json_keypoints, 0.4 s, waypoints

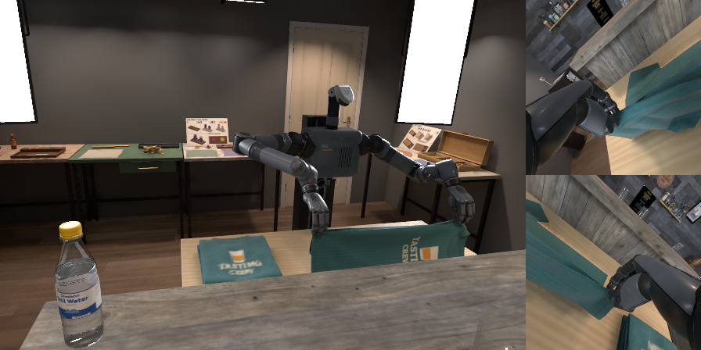R 600 -274 183, 14 0 -99, 99 -1 14, 0, tips 17 46 120, 25 60 124, 6 60 124, -13 55 121. L 607 330 184, 13 0 -99, -99 1 -13, 0, tips 18 -43 121, 25 -60 124, 6 -61 124, -13 -55 121. Base. Camera 1677 -775 729, -93 24 -28, 24 97 3
{"right": {"points": [584.1, -274.0, 301.9, 590.5, -274.1, 181.7, 610.3, -274.2, 184.4], "thumb": [16.9, 46.1, 120.0], "index": [24.7, 59.8, 124.2], "middle": [5.6, 60.3, 124.1], "ring": [-13.3, 55.1, 121.0]}, "left": {"points": [590.5, 329.9, 303.0, 596.4, 329.6, 182.7, 616.6, 329.4, 185.4], "thumb": [17.7, -43.4, 120.8], "index": [24.7, -60.1, 124.3], "middle": [5.6, -60.6, 123.8], "ring": [-13.3, -55.2, 121.2]}, "base": [0.0, 0.0, 0.000]}

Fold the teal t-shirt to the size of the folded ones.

{"right": {"points": [549.6, -273.8, 271.1, 562.1, -274.4, 151.4, 581.8, -274.5, 155.1], "thumb": [20.9, 68.6, 108.0], "index": [22.7, 40.7, 116.0], "middle": [5.6, 50.9, 120.0], "ring": [-13.4, 55.1, 121.0]}, "left": {"points": [555.9, 330.3, 272.1, 568.1, 329.7, 152.3, 587.8, 329.5, 156.0], "thumb": [20.7, -68.2, 107.8], "index": [22.7, -40.8, 116.1], "middle": [5.6, -51.3, 119.9], "ring": [-13.4, -55.3, 121.1]}}
